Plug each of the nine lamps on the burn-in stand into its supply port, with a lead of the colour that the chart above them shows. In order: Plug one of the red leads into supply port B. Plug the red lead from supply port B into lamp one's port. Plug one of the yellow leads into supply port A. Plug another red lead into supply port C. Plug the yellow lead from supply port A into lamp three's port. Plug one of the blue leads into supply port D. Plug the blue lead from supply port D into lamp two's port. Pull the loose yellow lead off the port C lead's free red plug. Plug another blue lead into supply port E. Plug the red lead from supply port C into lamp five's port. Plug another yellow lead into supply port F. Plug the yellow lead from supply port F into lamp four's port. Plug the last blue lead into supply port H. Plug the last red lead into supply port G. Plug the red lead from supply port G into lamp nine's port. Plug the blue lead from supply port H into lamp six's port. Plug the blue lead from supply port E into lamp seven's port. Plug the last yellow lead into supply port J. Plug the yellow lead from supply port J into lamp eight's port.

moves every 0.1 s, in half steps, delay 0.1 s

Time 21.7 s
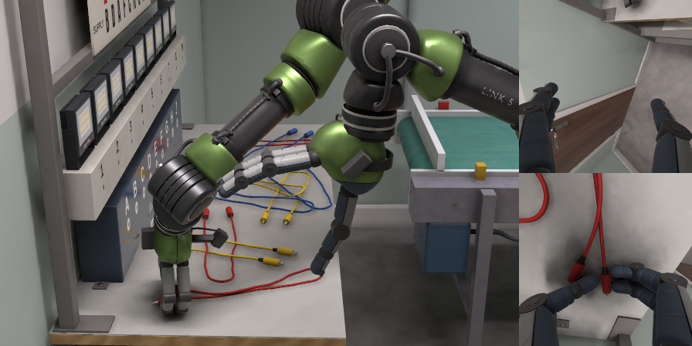C521 R460660519492600498526500404014t500483628i512514630m488514630e526548535 L501595453429570496570571504126t500575645i512426647m488426647e610570459

Ri500495500m500495500
Rt500499501m500501500
Rt500501499i500499499m500499499
Rt500508496i500495497m500494497
Rt500514492i500492495m500489494
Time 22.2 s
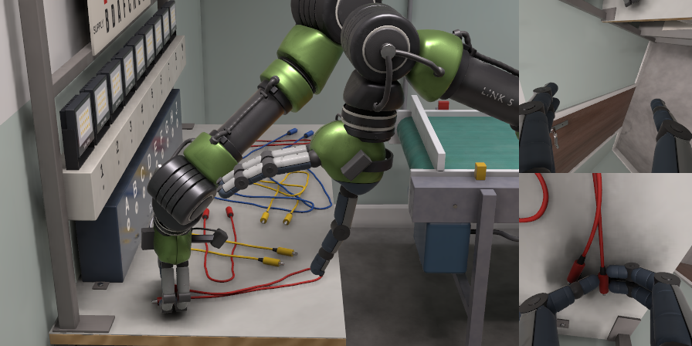C521 R460660519492600498526501404010t500483628i512509630m488511630e524547534 L501595453429570496570571504126t500575645i512426647m488426647e610570459

Rt500515492i500490495m500489494
hold
hold
R504498501i500490495e520522510
R504492501e539542521
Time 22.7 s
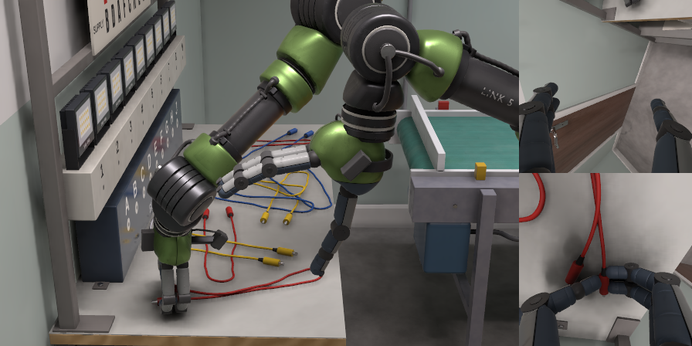C521 R460661518492600498526500404005t500487626i512509629m488509629e524547534 L501595453429570496570571504126t500575645i512426647m488426647e610570459

R507482503
R508470509
R509460535498504500500
R507454568498508500500
R505454601496514503500
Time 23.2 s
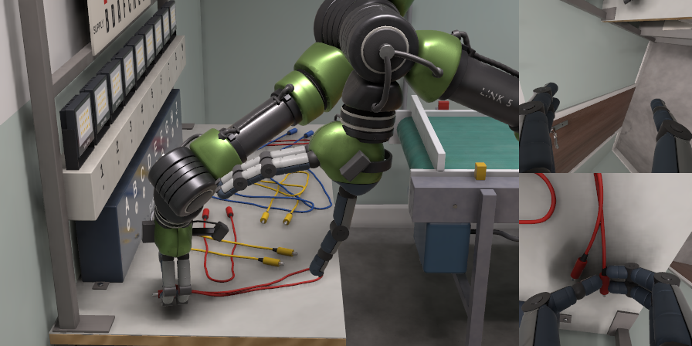C521 R460656520492600498526500403005t500488626i512509629m488509630e535558541 L501595453429570496570571504126t500575645i512426647m488426647e610570459

R503454624496516503500
R501456636496518503500
R502456640496518503500
R502458640496518503500
R499460635496518503500
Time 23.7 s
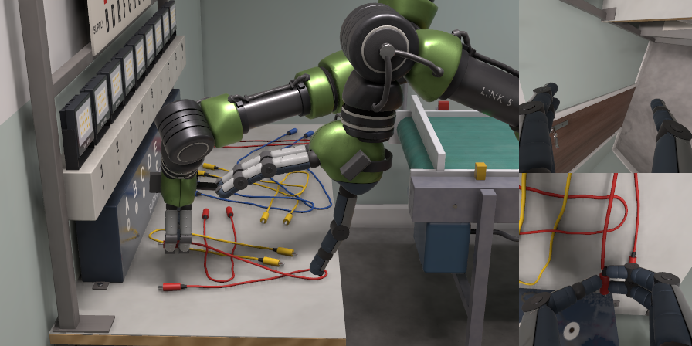C521 R460647545491599495515497401005t500488626i512509629m488509630e548568556 L501595453429570496570571504126t500575645i512426647m488426647e610570459

R484472619496514503500
R467484596498512502500
R455500561
R455508531
R469510510
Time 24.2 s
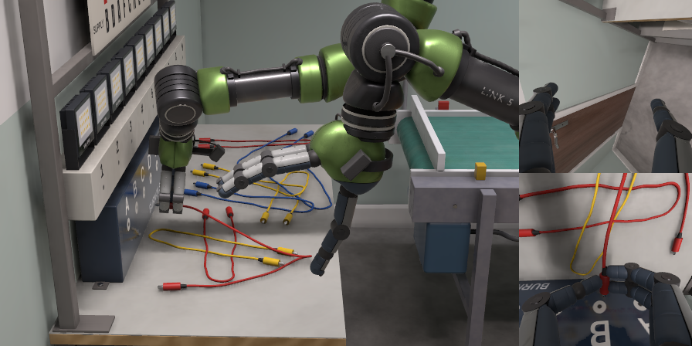C521 R455642569489599494505494400005t500488626i512509629m488509630e547568564 L501595453429570496570571504126t500575645i512426647m488426647e610570459

hold
hold
R502498500
hold
R500500500
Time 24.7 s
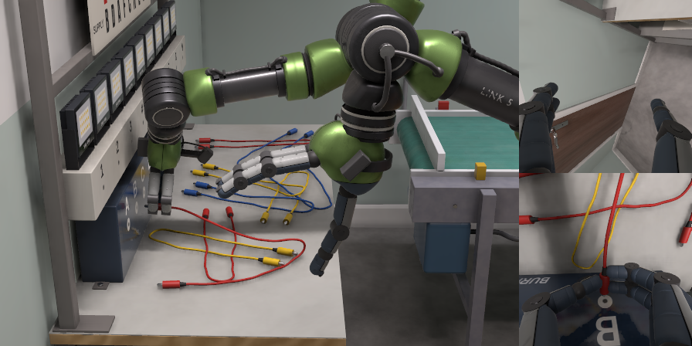C521 R451643570488599494504495400005t500488626i512509629m488509630e542566564 L501595453429570496570571504126t500575645i512426647m488426647e610570459

R494502499
R487502498500500502500
R482500499
R482496501
R484496501
